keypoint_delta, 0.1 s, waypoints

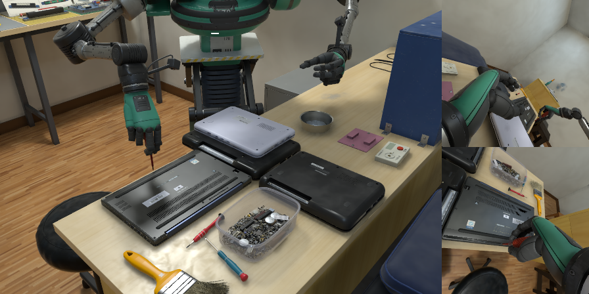R -184 490 828, -13 98 14, 40 18 -90, 10, tips 15 32 124, 24 58 125, 6 56 125, -10 43 56, -22 42 51. L 239 377 1041, -89 2 -46, -46 3 89, 42, tips 15 -18 124, 23 -75 126, 6 -75 125, -10 -40 66, -21 -39 60. Base. Camera 584, -1 51 86, 100 2 0

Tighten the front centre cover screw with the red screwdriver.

R507499508486503469494499496t502516495i498490496m500496498r500500500l500500500 L499500500499501504503501496t500500500i500500500m500500500r500500500l500500500 B500500500
